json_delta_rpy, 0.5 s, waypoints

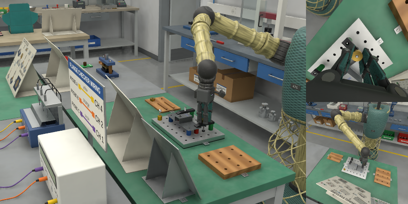R 775 -24 87, 0 1 -100, 88 47 1, 25. Camera 1745 1141 753, -48 -80 -37, -86 51 1

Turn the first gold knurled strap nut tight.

{"arm": {"position": {"x": -0.3, "y": 0.7, "z": -0.3}, "rotation": {"roll": -0.8, "pitch": 0.8, "yaw": -62.2}, "grip": 0.00}}
